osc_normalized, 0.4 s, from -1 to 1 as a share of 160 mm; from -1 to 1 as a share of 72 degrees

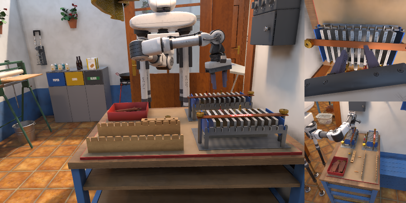R 617 260 171, 1 11 -99, 25 -96 -10, 42. Base. Camera 1578 -3 391, -96 -6 -29, -5 100 -5

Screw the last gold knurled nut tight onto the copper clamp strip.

[0.011, -0.491, -0.005, -0.031, -0.051, 0.621, 0.23, 0.000, 0.000, 0.000]
